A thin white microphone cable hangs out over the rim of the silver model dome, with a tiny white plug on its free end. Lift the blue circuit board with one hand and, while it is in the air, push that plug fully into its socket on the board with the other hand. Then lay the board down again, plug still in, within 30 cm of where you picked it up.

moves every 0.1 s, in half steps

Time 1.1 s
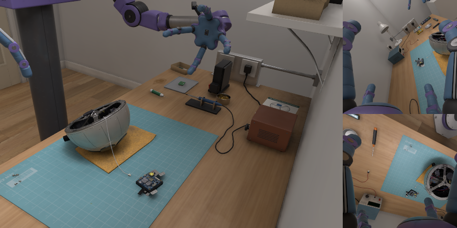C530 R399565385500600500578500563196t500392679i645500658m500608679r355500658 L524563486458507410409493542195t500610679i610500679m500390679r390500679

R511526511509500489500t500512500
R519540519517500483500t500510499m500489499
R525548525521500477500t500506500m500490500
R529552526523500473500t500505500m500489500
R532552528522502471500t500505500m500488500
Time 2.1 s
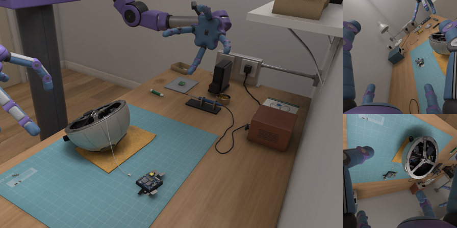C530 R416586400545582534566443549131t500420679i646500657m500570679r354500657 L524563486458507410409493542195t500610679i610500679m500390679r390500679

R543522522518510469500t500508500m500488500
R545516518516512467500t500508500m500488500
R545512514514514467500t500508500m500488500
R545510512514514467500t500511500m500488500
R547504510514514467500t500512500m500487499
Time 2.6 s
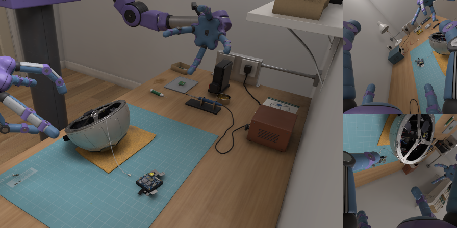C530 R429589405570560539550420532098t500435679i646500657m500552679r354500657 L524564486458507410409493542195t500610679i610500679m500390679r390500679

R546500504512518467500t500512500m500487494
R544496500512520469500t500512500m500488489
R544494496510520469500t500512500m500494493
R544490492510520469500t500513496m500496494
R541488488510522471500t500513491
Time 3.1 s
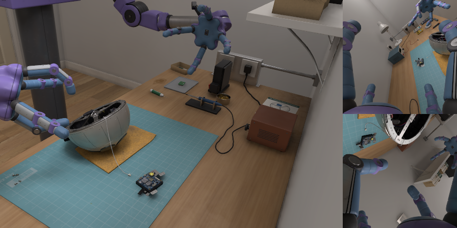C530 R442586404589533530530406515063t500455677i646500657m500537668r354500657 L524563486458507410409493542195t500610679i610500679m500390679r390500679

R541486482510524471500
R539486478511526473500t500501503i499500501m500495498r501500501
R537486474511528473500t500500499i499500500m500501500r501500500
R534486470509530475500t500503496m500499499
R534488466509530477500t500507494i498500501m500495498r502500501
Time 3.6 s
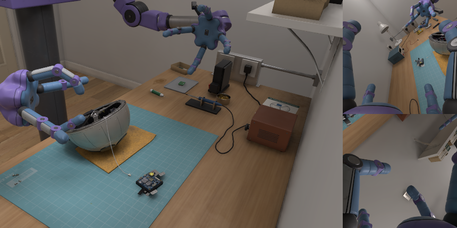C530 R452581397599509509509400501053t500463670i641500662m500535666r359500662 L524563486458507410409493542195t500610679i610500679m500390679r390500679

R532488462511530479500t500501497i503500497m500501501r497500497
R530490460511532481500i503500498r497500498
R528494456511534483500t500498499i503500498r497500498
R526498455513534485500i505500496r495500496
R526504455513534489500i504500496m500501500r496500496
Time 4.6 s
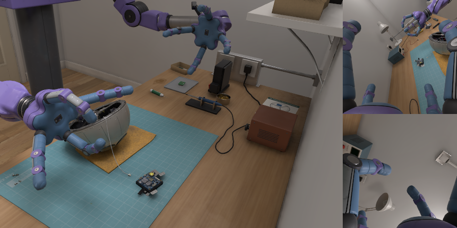C530 R466585373588497452485404478054t500463667i646500657m500537667r354500657 L524563486458507410409493542195t500610679i610500679m500390679r390500679

R529538472523528509500
R535546478525526513500
R537550484525524517500
R538554494525520521500
R540556504527516523500
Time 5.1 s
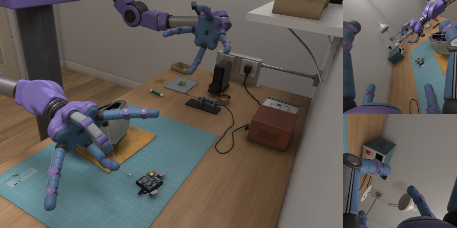C530 R475599368575521437491409460054t500463667i646500657m500537667r354500657 L524563486458507410409493542195t500610679i610500679m500390679r390500679

R543554514527512525500
R541554524526506529500
R542552530526502531500
R540546536524498531500
R536542540524494531500
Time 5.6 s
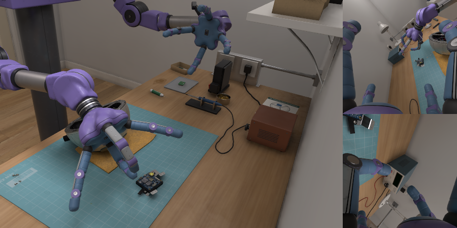C530 R486614376563553443513421441054t500463667i646500657m500537667r354500657 L524564486458507410409493542195t500610679i610500679m500390679r390500679

R532538544522492531500
R530532544520490531500
R524528545520488531500
R520524543520486531500
R514522541518484531500
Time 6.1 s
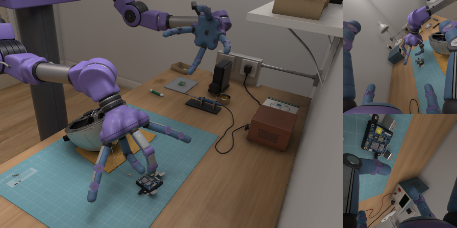C530 R492622389550577460540439432054t500463667i646500657m500537667r354500657 L524563486458507410409493542195t500610679i610500679m500390679r390500679

R510518540516482529500
R504514536514482529500
R500510532512482529500
R495508526511484527500
R493508520509486524500
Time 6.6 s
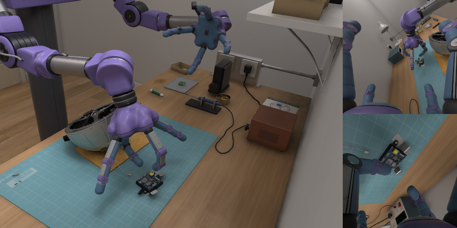C530 R492626398533591476564459435054t500463667i646500657m500537667r354500657 L524563486458507410409493542195t500610679i610500679m500390679r390500679

R493508514509488520500
R492510508509490518500
R494516502507494516500
R500522500507498514500
R504520500504500508500
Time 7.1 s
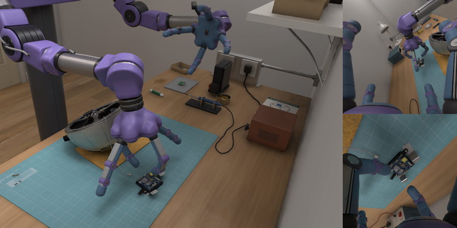C530 R490631400521596484573473437054t500463667i646500657m500537667r354500657 L524563486458507410409493542195t500610679i610500679m500390679r390500679

R502510498502500504500
hold
R500498500
hold
Li502500500r498500500
Li510500496r490500496
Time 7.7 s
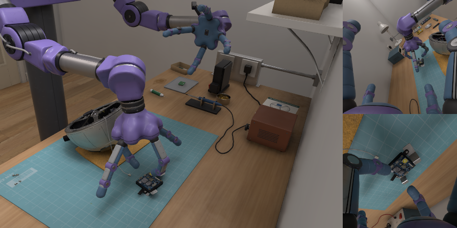C530 R490632400520597484573474437054t500463667i646500657m500537667r354500657 L524563486458507410409493542195t500610679i612500679m500390679r388500679

Li521500490r479500490
Li524500487r476500487
Li523500485r477500485
Li515500489r485500489
Li510500492r490500492
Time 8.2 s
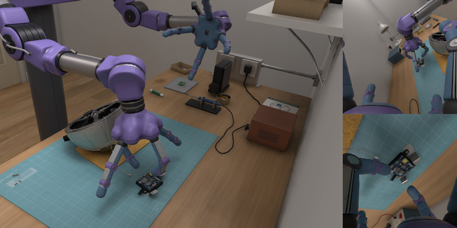C530 R490632400520597484573474437054t500463667i646500657m500537667r354500657 L524563486458507410409493542195t500610679i643500660m500390679r357500660

hold
hold
R502512498504500504500
R504524496507500510500
R506526496507500512500
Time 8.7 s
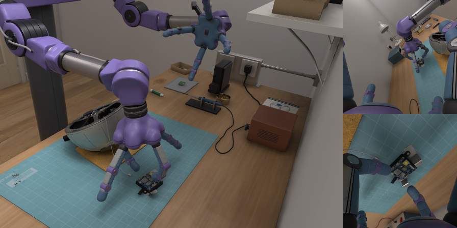C530 R491635399516598487574480436054t500463667i646500657m500537667r354500657 L524564486458507410409493542195t500610679i645500658m500390679r355500658

R506524498507500510500
R504522496506500508500
R502520498504500508500
R500516500502500504500
R500512500
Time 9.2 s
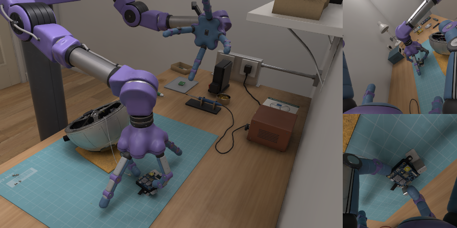C530 R491640399510599491575487436054t500463667i646500657m500537667r354500657 L524563486458507410409493542195t500610679i645500658m500390679r355500658

R500512498
R502510500t500503498m500495496
R500510500t500505495
R498508500t500505496m500501500
Rt500501499m500501500
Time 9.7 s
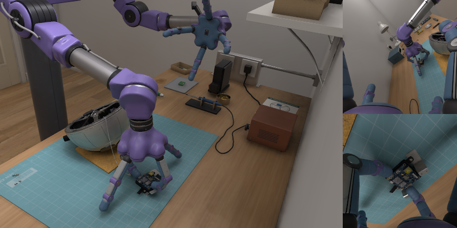C530 R491643399510599491575487436049t500467664i646500657m500535665r354500657 L524563486458507410409493542195t500610679i645500658m500390679r355500658

Rt500501502i497500502m500495498r503500502
Rt500500502i494500505r506500505
R500502500t500501499m500494496
Rt500502498i496500504r504500504
Rt500504496i495500504m500495497r505500504
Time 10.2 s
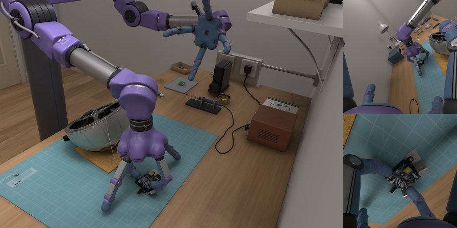C530 R491643399510599491575486435047t500466665i640500663m500533663r360500663 L524563486458507410409493542195t500610679i645500658m500390679r355500658

Ri494500505r506500505
R496500504
R495498510
R491500517
R489500519
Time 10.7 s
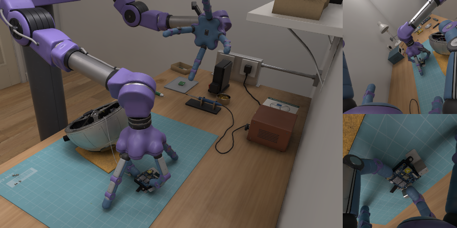C530 R490642402510599491575486435047t500467663i635500667m500533663r365500667 L524563486458507410409493542195t500610679i645500658m500390679r355500658

R489500519m500494497
R491500515i499500500m500495498r501500500
R496502508504500504500t500501499i499500500m500498499r501500500
R500504500506500508500t500499501i501500500m500501500r499500500
R504504496506500508500t500497504m500503503
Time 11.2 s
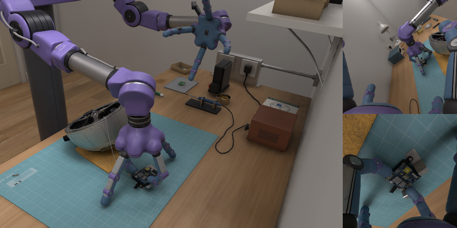C530 R488643404507600494576491435048t500465664i635500667m500533662r365500667 L524563486458507410409493542195t500610679i645500658m500390679r355500658

R502504498506500508500
Rt500498504
Rt500498502m500502502
Rt500500499
Rt500503496i511500491m500496498r489500491
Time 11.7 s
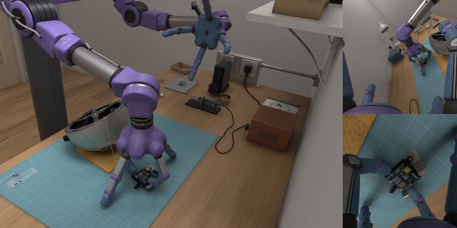C530 R489643404505600496576494435052t500463667i635500667m501534665r365500667 L524563486458507410409493542195t500610679i645500658m500390679r355500658

Rt500502497
Rt500501499m499500500
Rt500503499i502500498m499497499r498500498
Ri498500502m499496499r502500502
Rt500504498i496500503m500496498r504500503
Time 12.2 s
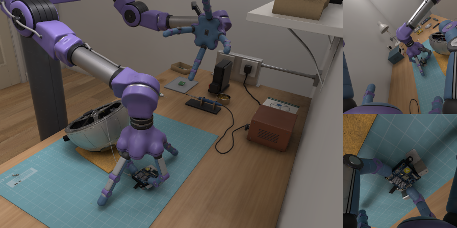C530 R489643404504600496576494435049t500465665i644500660m500533664r356500660 L524563486458507410409493542195t500610679i645500658m500390679r355500658

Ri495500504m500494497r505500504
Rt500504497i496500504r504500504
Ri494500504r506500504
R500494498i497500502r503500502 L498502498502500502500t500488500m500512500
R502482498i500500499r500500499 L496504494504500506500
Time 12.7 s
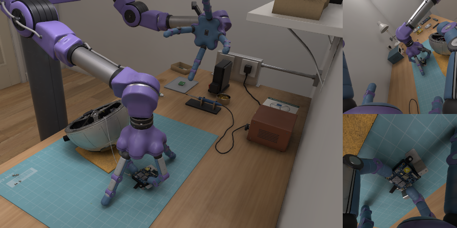C530 R489642404504600496576494435047t500466664i632500669m500532663r368500669 L524564486458507410410492542185t500602679i645500658m500398679r355500658

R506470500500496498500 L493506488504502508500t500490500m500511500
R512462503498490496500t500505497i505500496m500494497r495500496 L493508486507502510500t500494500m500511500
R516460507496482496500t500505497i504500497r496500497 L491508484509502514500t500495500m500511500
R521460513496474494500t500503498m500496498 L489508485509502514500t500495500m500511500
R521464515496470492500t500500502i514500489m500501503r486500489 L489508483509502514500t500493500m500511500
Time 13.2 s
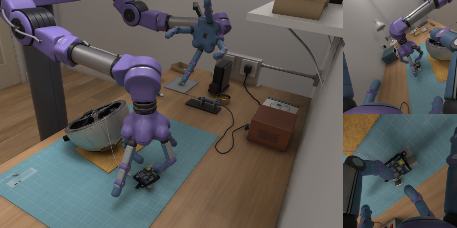C530 R493632405509599494585489448035t500471660i633500668m500526660r367500668 L521566482455509411412479543157t500591679i645500658m500415679r355500658

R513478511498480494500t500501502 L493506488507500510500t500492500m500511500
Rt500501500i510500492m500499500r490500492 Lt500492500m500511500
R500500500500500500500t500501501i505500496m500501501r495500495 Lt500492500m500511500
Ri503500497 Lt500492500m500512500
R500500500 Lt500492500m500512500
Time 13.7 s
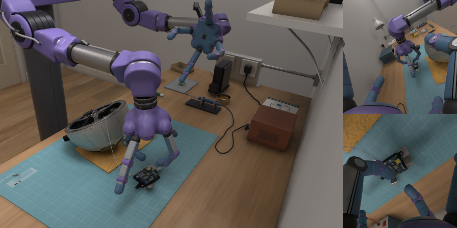C530 R494630406512599494587487453036t500472663i644500659m500527663r355500658 L521566481455509411413476542126t500578679i645500658m500432679r355500658

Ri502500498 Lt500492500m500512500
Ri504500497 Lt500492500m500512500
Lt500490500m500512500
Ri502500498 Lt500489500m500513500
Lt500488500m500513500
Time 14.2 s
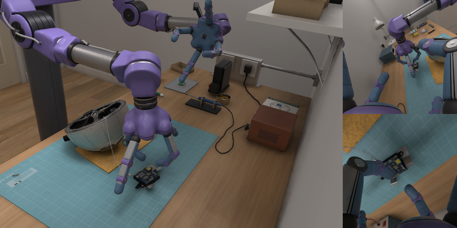C530 R494630406512599494587487453036t500472663i646500657m500528663r354500657 L521566481455509411413476542092t500563679i645500658m500451679r355500658

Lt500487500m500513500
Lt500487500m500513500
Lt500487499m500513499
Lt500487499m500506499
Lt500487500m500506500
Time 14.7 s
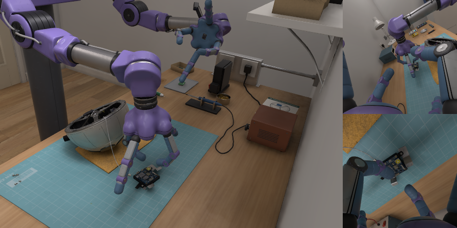C530 R494630406512599494587487453036t500472663i646500657m500528663r354500657 L521566481455509411413476542055t500541679i645500658m500467679r355500658

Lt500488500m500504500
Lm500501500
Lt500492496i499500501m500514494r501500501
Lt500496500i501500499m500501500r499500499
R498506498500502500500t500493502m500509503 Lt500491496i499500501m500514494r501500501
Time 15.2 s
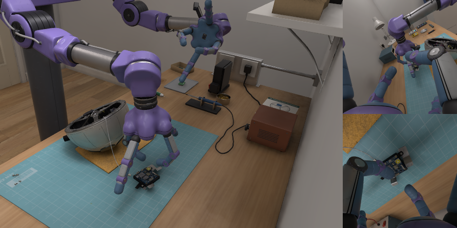C530 R494630406512599494587487453037t500472663i646500657m500528663r354500657 L521566481455509411413476542033t500528677i645500659m500475677r355500659

R492516496502510502500 Lt500482491i495500504m500525485r505500504
R488524495502516504500t500494502 Lt500499500i501500499m500502500r499500499
R488526493502516506500 Lt500509505m500485507
R488526493504516506500 Lm500480510
R488524493504516504500 Lt500505503
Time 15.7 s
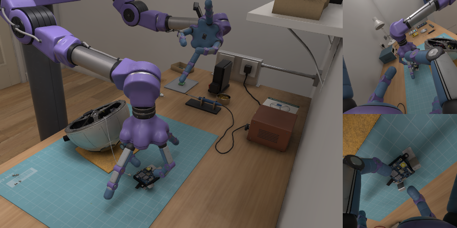C530 R491636405507600496580492441052t500464666i646500657m500536666r354500657 L521566481455509411413476542035t500528678i645500658m500474678r355500658

R488524495502514502500
R494520496500510502500
R496518498500506502500
R498516500
R500516500
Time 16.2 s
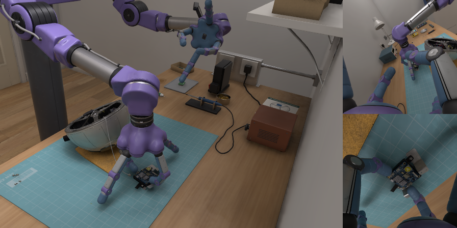C530 R489642404505600496576493435053t500464666i646500657m501536666r354500657 L521566481455509411413476542038t500529679i646500658m500472679r354500658

R502512500
R500508500t500507497m499495497
R500504498m499499499
R500504498t500501498m500498499
Rt500502497i497500503m500492497r503500503
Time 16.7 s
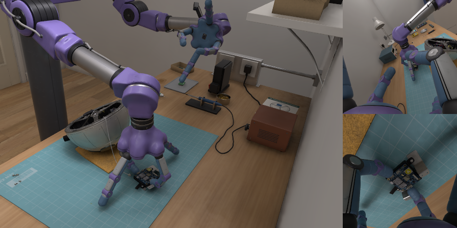C530 R489643404505600496576493436051t500467664i646500657m500537665r354500657 L521566481455509411413476542038t500529679i646500658m500472679r354500658

Rt500501498i494500505r504500504
R498502502r505500505
Rr506500505
Ri496500503r503500503
Ri496500503r501500500
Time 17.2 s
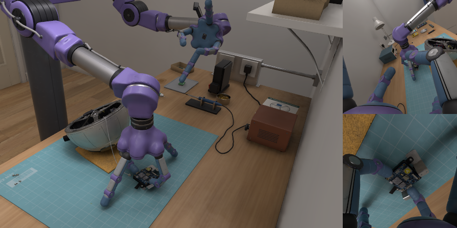C530 R489643404505600496576493436050t500466663i639500663m501536665r361500663 L521566481455509411413476542038t500529679i646500658m500472679r354500658

Rr501500500
R500498500r502500501
R500492500r502500502
R500486500
R500480500t500504499i498500501m499494497r502500502
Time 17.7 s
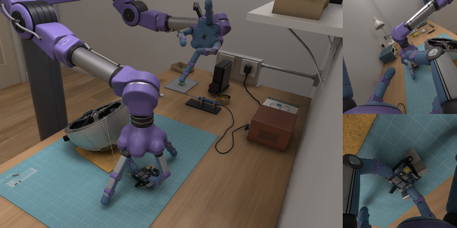C530 R489641404505600496576493436050t500466664i637500665m501535665r363500665 L521566481455509411413476542038t500529679i646500658m500472679r354500658

R502476500t500505498i497500502m499493496r503500502
R502480500i497500502m499492496r502500501
Rt500506497i497500503m500491495r502500501
Ri496500503m500490495r504500502
Rt500507496i496500503m500489494r505500503
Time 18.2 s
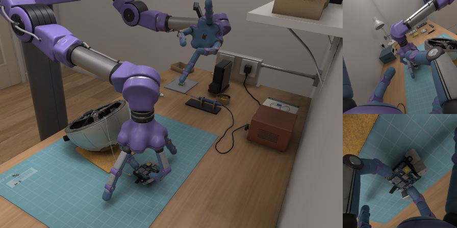C530 R489638404505600496576493436049t500466664i632500669m501535665r368500668 L521566481455509411413476542038t500529679i646500658m500472679r354500658

Ri498500501m499488494r505500503
R502492500500498500500t500508495i497500501m499487493r504500503
R508478500500494498500
R514468503498488496500t500509495i495500503m500486492r504500502
R517466509496480496500t500509494i496500503m500485491r504500502
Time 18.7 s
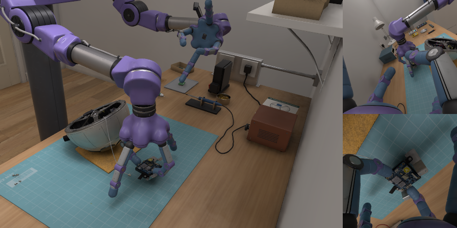C530 R491633404507600495580491441049t500466664i626500672m501535665r374500672 L521566481455509411413476542038t500529679i646500658m500472679r354500658

R519466515494474494500t500510494i495500503m499484491r504500502
R521464519494468492500i495500502m499483491r504500502
R519466523494466492500t500511494i496500502m499482490r504500502
R519464521492466492500t500511493i497500502m499481489r504500502
R515462523492468492500t500512493i497500502r504500502
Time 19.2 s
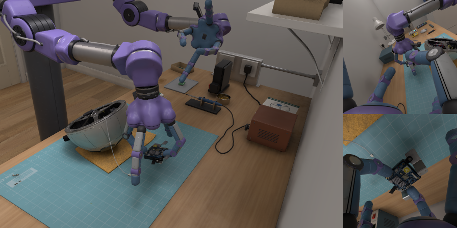C530 R497623410516598491593482468049t500466664i620500675m501535665r380500675 L521566481455509411413476542038t500529679i646500658m500472679r354500658

R511460525492468492500i496500502r504500502
R509460526490466493500 L496502494502500504500
R507460526490466495500 L489508487509502512500
R503460526490468495500 L483512477513502519500
R499458526490468493500 L478516471517504523500
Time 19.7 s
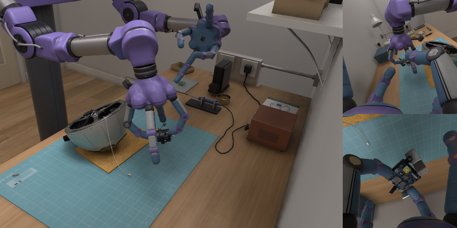C530 R499612416526596488597474500049t500466664i617500677m501535665r383500676 L518568477453510413416464541038t500529679i646500658m500472679r354500658

R498456528488468493500 L474518469521504527500
R494454528488468493500 L472516467524504529500
R492454528488468493500i498500500m499480488r502500501 L470518470524504529500
R488452529486470495500 L468516472523504527500
R484452531486470495500 L469516474525504527500
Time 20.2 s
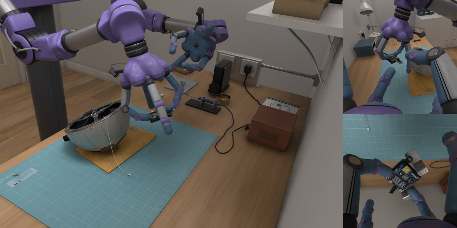C530 R497599424536592485590470532049t500466664i615500677m501535665r384500677 L510573469446515417432435533038t500529679i646500658m500472679r354500658

R480452531486470493500 L469514476525504527500
R477452527486470495500 L467516474525504525500
R475454525484472495500 L466516472523504523500
R475458523486476495500 L464514466519504519500
R475462521488478497500 L458514458513502511500
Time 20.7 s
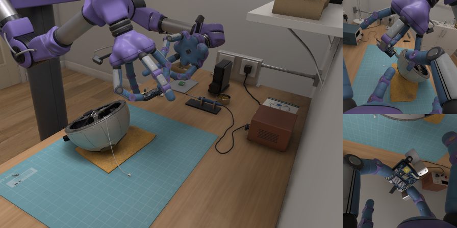C530 R490587431546587483576472558049t500466664i615500677m501535665r385500677 L500577461439518423449417521038t500529679i646500658m500472679r354500658

R479466519490482497500 L457514454506500506500
R481472517490484497500 L464512456
R483478513492488498500 L470510464502500500500
R484482509494490498500 L476508471
R490488507496494498500 L485504481
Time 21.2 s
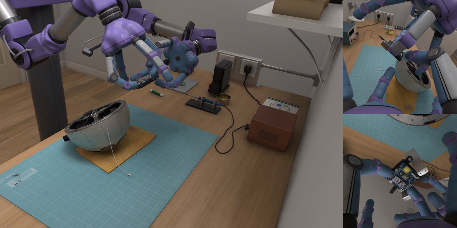C530 R485580435550584481568475569049t500466664i615500677m501535665r385500677 L492580451439519423450415519038t500529679i646500658m500472679r354500658

R496494502498498500500 L493502490
hold
R500500500
hold
L496502496t500496498m500504498
L487504485t500486493i497500503m500518491r503500503
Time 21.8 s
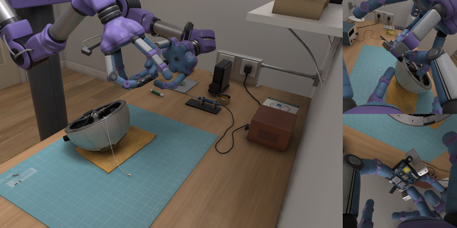C530 R485580435550584481567475570049t500466664i615500677m501535665r385500677 L491580450439519423450415519036t500528679i646500658m500472678r354500658

R498500500 L481506477t500496498i499500500m500506498r501500500
R498500502498500500500 L481504475t500489494i497500502m500517491r503500502
L483504477t500505504i502500498m500493505r498500498
L485504481t500497499i499500501m500506498r501500501
L485504483t500493496i495500504m500510494r505500504
